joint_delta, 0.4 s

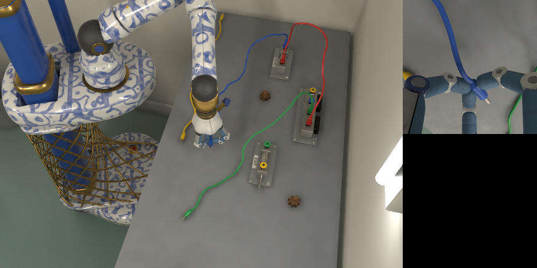R joints -11 62 -76 115 -108 -65 161, 376 -289 51, 6 -3 -100, 18 -98 4, 5, tips 0 -7 132, 17 8 131, -5 2 132. Torso joints 527. Base. Camera 249 -1044 1174, 8 57 -82, 99 -13 0

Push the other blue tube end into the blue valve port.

R451438518547577582168495t500513489i481491486m520490482 B500500500
